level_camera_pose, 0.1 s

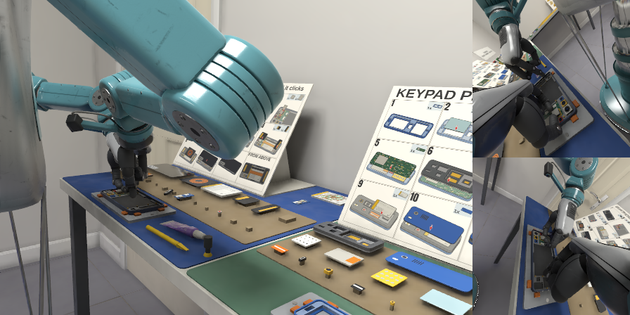R -192 211 705, 0 100 0, -6 0 100, 0, tips 22 44 80, 18 48 125, 6 44 74. L -243 244 808, 1 100 -1, -65 1 76, 2, tips 18 -34 106, 19 -58 108, 7 -43 68. Base. Camera 252, 1 19 98, 100 -4 0
R452553426500600500494500600000t500500500i500500500m500500500 L439561452501600499435501576002t500500500i500500500m500500500 B500500500

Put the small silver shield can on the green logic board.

Ri499501500 L439561452501600499435501576004t500502500i500498499m500500501
